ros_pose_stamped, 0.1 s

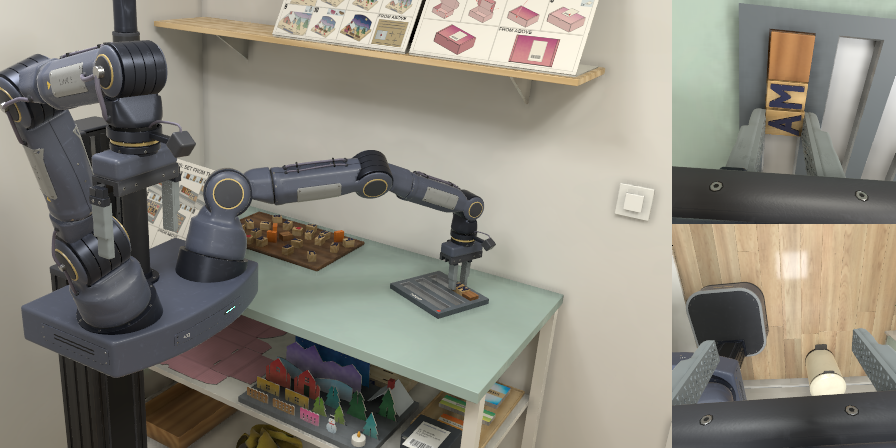R 387 -402 501, 0 0 -100, 0 -100 0, 110. L 473 669 34, 0 0 -100, -44 -90 0, 29. Base. Camera 1080 -1089 892, -46 81 -36, 86 51 5
right_pose: {position: {x: 0.3874, y: -0.4016, z: 0.5008}, orientation: {x: -1.000, y: 0.000, z: 0.001, w: 0.000}}
right_gripper: {position: 0.1100}
left_pose: {position: {x: 0.4731, y: 0.6690, z: 0.0339}, orientation: {x: 0.975, y: -0.224, z: 0.000, w: 0.002}}
left_gripper: {position: 0.0289}
base: {forward: 0.0000, left: 0.0000, turn_left: 0.000}

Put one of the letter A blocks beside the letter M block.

right_pose: {position: {x: 0.3875, y: -0.4016, z: 0.5008}, orientation: {x: -1.000, y: 0.000, z: 0.001, w: 0.000}}
left_pose: {position: {x: 0.4748, y: 0.6685, z: 0.0308}, orientation: {x: 0.975, y: -0.224, z: 0.000, w: 0.002}}
left_gripper: {position: 0.0439}
base: {forward: 0.0001, left: 0.0000, turn_left: 0.000}
